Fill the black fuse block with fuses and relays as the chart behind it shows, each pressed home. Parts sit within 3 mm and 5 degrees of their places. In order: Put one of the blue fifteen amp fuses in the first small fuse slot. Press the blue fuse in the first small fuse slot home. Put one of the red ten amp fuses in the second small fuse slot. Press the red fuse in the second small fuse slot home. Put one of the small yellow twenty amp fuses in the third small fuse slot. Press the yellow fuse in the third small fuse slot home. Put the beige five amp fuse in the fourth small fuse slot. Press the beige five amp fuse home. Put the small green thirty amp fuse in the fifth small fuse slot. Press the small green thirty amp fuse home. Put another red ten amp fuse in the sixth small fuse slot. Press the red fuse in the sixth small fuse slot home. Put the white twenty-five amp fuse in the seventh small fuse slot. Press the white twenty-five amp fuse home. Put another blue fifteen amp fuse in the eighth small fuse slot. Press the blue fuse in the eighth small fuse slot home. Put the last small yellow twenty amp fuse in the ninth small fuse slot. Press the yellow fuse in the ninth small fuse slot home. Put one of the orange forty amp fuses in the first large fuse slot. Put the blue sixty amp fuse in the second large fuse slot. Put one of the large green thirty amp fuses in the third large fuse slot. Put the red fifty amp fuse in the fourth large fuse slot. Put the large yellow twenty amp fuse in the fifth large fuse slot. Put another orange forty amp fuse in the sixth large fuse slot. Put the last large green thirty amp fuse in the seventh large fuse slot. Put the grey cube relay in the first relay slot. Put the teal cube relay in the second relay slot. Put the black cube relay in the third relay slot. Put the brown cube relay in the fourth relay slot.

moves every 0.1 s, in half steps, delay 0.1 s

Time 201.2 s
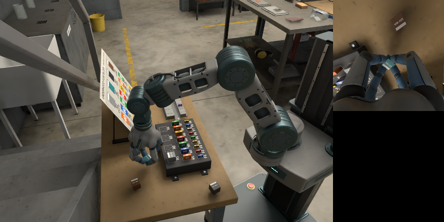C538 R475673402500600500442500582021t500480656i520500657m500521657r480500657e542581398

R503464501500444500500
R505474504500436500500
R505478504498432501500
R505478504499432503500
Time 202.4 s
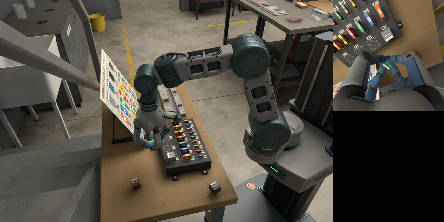C538 R481657406498600498413497451021t500480656i520500657m500521657r480500657e551574401

R519496514501432502500
R517498515500432500500
R519498514500432500500
R521500513500430500500
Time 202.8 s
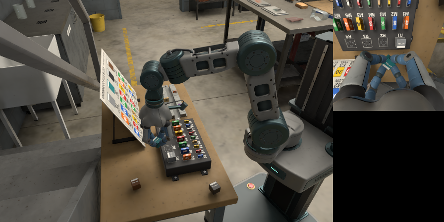C538 R484656408498600498443497418021t500480656i520500657m500521657r480500657e555573402

R521500513501430502500
R521500513501432502500
R524502515500434500500
R527508518500440500500t500520489i468500478m500466477r532500478
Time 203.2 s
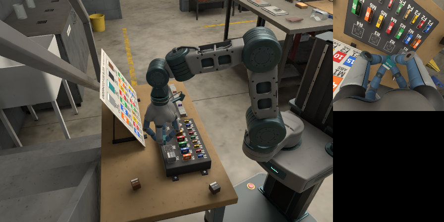C538 R489656411498600497497497400021t500480656i520500657m500521657r480500657e559571404

R523522516500464500500
R517536510
R508534504
R504524502
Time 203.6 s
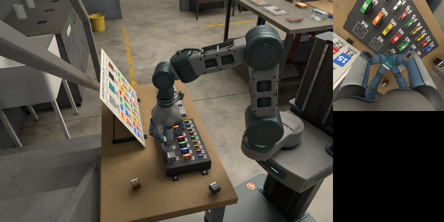C538 R494662414499600496519496402021t500480656i520500656m500520657r480500656e561571405

hold
R500504500
hold
R500500500501498502500
hold
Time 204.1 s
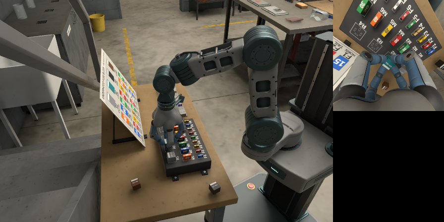C538 R494664414499600496519497402021t500480656i520500656m500520657r480500656e560571405

R500498500500500500500
hold
R500500500
hold
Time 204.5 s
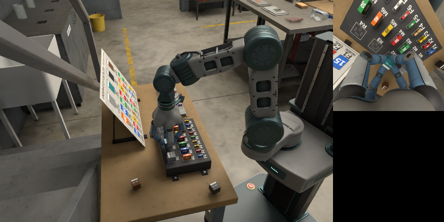C538 R494664414499600497520497402021t500480656i520500656m500520657r480500656e560571405

hold
hold
hold
R502502499
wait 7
R498500501
R498506501
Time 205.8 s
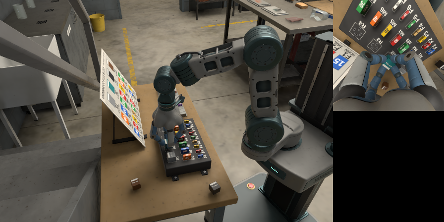C538 R494664414499600497519497402021t500480656i520500656m500520657r480500656e560571405

R500514500
R500518500
R500518500
R499520498
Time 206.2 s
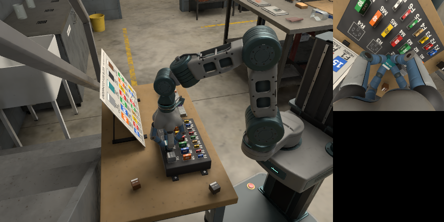C538 R494666414498600497520497402021t500480656i520500656m500520657r480500656e559571405

R499524498
R500522500
Rt500521488m500467478
hold
hold
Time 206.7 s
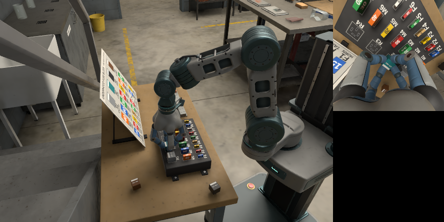C538 R494668414498600497520497402021t500480656i520500656m500520656r480500656e559571405

R500508500t500511495i483500491m500482491r517500491
R500502500t500500501i500500501m500499500r500500501
R500500500t500498500i502500500m500502500r498500500
R500496500t500496500i504500500m500504500r496500500
R500480500t500489500i511500500m500511500r490500500
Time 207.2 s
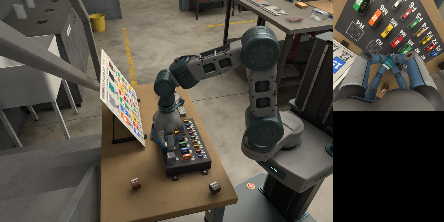C538 R494667414499600497519497402025t500478657i522500657m500523657r477500657e559571405

R502464496t500487500i513500500m500512500r488500500
R520464479500506500500t500491501i509500501m500509501r491500501
R536474461500516500500m500504500
R549486448502534499500
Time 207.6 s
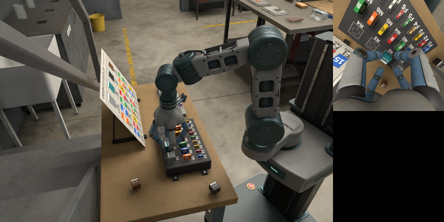C538 R496661411498600497516497401048t500466657i534500657m500534658r467500657e563570404

R555494442501552497500
R556500440501562497500
R558500439501562497500e556498465
R558500439501562497500
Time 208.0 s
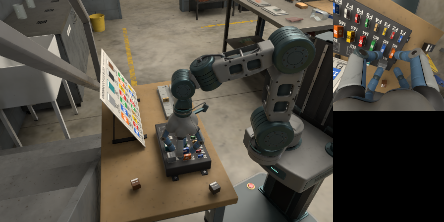C538 R508660399498600498477498403049t500466657i534500657m500534657r466500658e575569398

R558500439501562497500
R557502442501562497500
R556500440501562497500
R556502440501564497500
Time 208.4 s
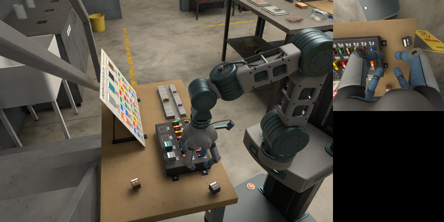C538 R521660386499600499436499423049t500466657i534500657m500534657r466500658e587569392

R553508443501560497500
R544520454499544498500
R533530466499526498500
R518528483
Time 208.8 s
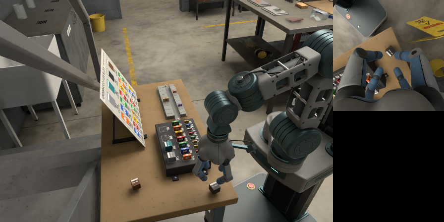C538 R531663374500600500412500452049t500466657i534500657m500534657r466500658e596569390

R506518494500502500500
R499508498
R500502500
hold
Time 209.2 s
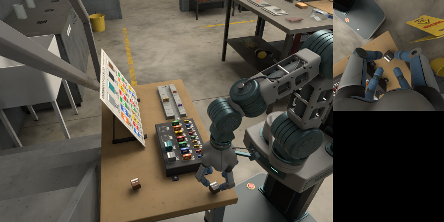C538 R533666373500600500411500455049t500466657i534500657m500534657r466500658e595569389

hold
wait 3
R499516498t500505500i495500500m500495500r505500500
R499532498
R500536500
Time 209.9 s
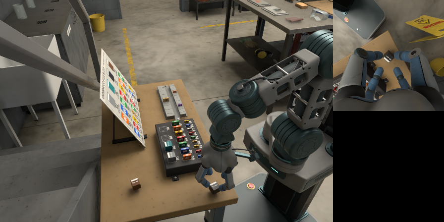C538 R533669373500600500411500455045t500468657i532500657m500532657r468500658e595569389

R501532502t500505498i492500497m500493497r509500497
R500526500t500501500i499500500m500499500r501500500
R500522500
R500512500
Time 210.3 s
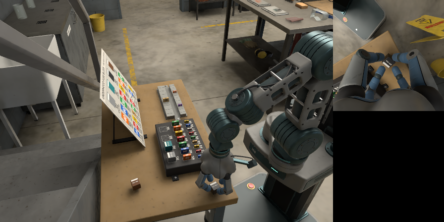C538 R532675373500600500411500455036t500472657i527500656m500527656r474500657e591569388

R500504500
hold
hold
Rt500511500i489500500m500489500r511500500
hold
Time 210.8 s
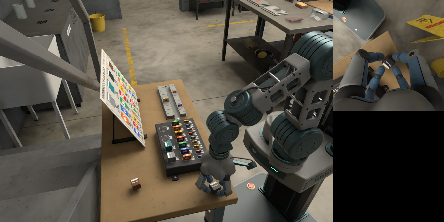C538 R532676373500600500411500455038t500472657i528500657m500529657r472500658e589569387

Rt500506500i495500500m500494500r505500500
Rt500506497i489500495m500490495r511500495
Rt500515491i477500486m500477486r524500486
Rt500521487i468500479m500468479r533500478
Rt500521487i467500478m500467479r533500478
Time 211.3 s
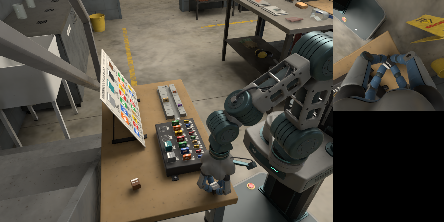C538 R532676373500600500411500455022t500480657i521500657m500521657r479500657e590569387

Rm500467478r533500477
Ri467500478
Rr533500478
hold
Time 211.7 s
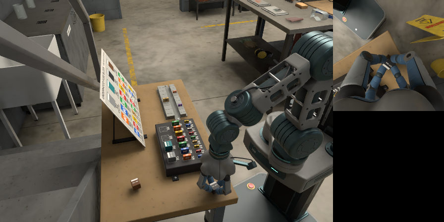C538 R532676373500600500411500455021t500480656i520500657m500521657r480500657e589569387

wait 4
R500482500
R498462501
R496436508500492500500
R488420515500478500500
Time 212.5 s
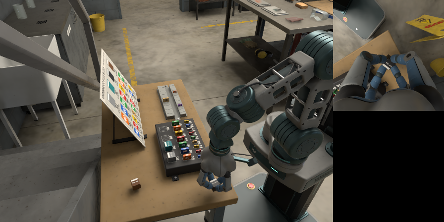C538 R532671373500600500411500454021t500480656i520500657m500521657r480500657e592569388

R471424536500462500500
R455442559499448498500
R442468575499442498500
R436488584500440500500e446500510
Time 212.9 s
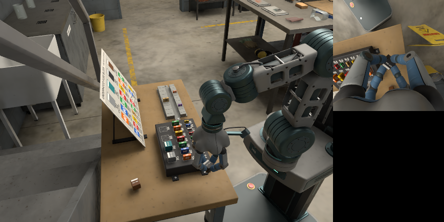C538 R525656382499600499429499429021t500480656i520500657m500521657r480500657e595569391

R434500588500440500500
R434502588500440500500
R432500589501440502500
R434500588499440503500
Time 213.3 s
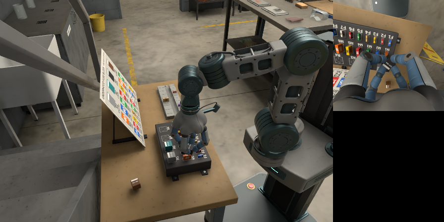C538 R511656401500600498467499406021t500480656i520500657m500521657r480500657e582569395

R435500587499440503500
R435500587499442503500
R440504579501454502500
R448510569501470502500
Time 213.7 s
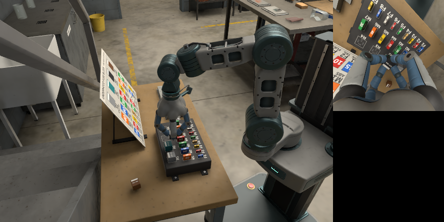C538 R499656417500600498505498400021t500480656i520500657m500521657r480500657e566570404

R467524544501486502500
R485536520
R495534503
R500522500
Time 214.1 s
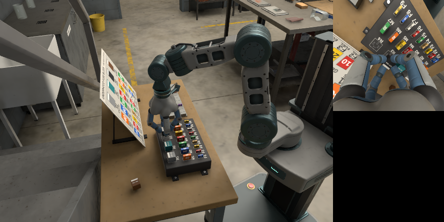C538 R491662428500600498520498402021t500480656i520500657m500521657r480500657e556571410

R503510501500500500500
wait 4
Rt500520489
hold
hold
R499502498
R499504498
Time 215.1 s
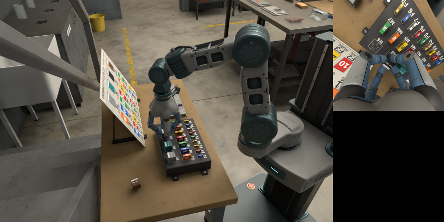C538 R491664428500600498519498402021t500480656i520500657m500521657r480500657e555571411

R499508498
R500514500
R500516500
R500518500
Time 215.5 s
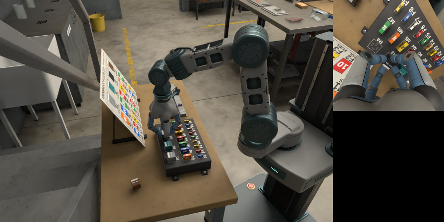C538 R491665428500600498519498402021t500480656i520500657m500521657r480500657e555572411

R500522500
R500524500
R500522500
Rt500521488r533500478
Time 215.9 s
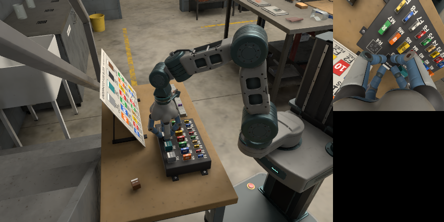C538 R491668428500600498520498402021t500480656i520500656m500521656r480500657e554572411

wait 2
R500510500t500511495i482500491m500482491r518500491
R500502500t500500501i501500500m500499500r501500500
R500500500t500498500i502500500m500502500r498500500
R500496500t500496500i504500500m500504500r496500500
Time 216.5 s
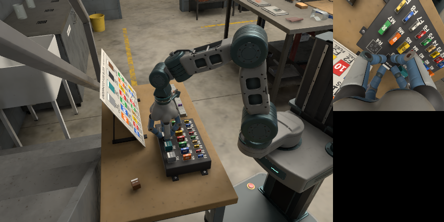C538 R491667428500600498520498402022t500480656i521500657m500521657r479500657e554572411

R500480500t500489500i510500500m500510500r489500500
R497464495t500486500i512500500m500513500r487500500
R487464473500508500500t500491500m500509500r490500500
R474476450500518500500t500496500i505500500r495500500
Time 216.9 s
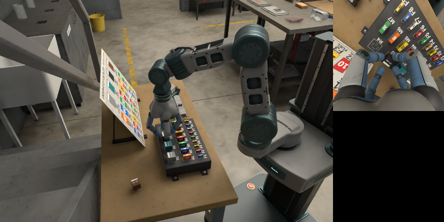C538 R491663427500600498519498402041t500469657i530500657m500530657r470500657e555571410

R466490436500538500500t500500501m500501500r499500500
R463496431500556500500
R464500428499562498500
R464500428500562500500
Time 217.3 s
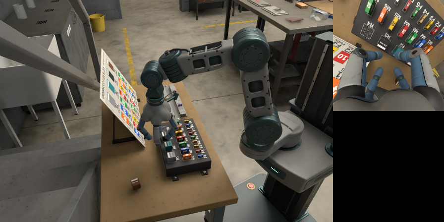C538 R485660417500600499499499400049t500466657i534500657m500534657r465500657e552573406

R463500431500564500500
R463500431500564500500
R462502429500564500500
R462502429500564500500e468526464
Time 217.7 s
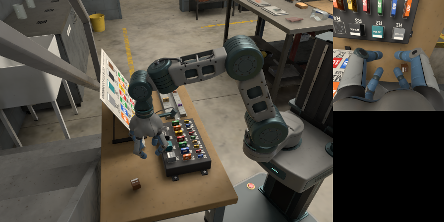C538 R477660401500600499453499412049t500466658i534500657m500534657r465500657e546576401

R464502428500564500500
R466508431500562500500
R469520444500546500500
R477530458500528500500
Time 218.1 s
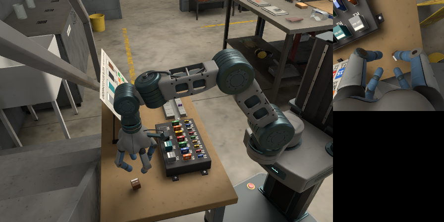C538 R468661384501600500415501448049t500466658i534500657m500534657r465500657e538582393

R487528477499514503500
R496520493
R500508500
hold
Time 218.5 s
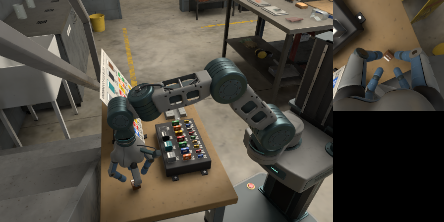C538 R465666378500600500408500460049t500466658i534500657m500534657r465500657e534586390

hold
hold
hold
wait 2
R500518500t500505500i496500500m500496500r505500500
